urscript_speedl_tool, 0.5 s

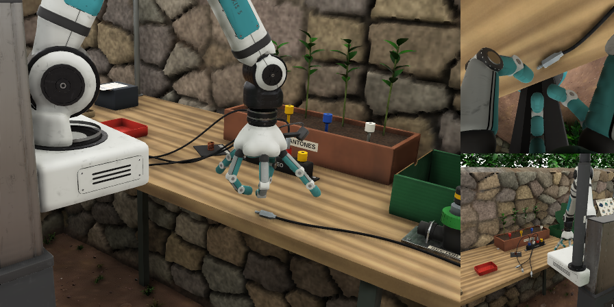R 74 426 999, 0 100 0, -49 0 -87, 27, tips 0 -21 133, 113 -36 129, 13 17 132, -13 17 133, -113 -37 129. Base. Camera 476, 1 33 95, 100 -4 0

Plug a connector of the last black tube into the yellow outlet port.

speedl(in_tool([0.067, 0.005, 0.084, -0.02, 0.01, -0.02]), a=5)
rq_move(212)
set_thumb([0.000, 0.000, 0.000])
set_index([0.000, 0.000, 0.000])
set_middle([0.000, 0.000, 0.000])
set_ring([0.000, 0.000, 0.000])
set_little([0.000, 0.000, 0.000])
set_base([0.000, 0.000, 0.000])
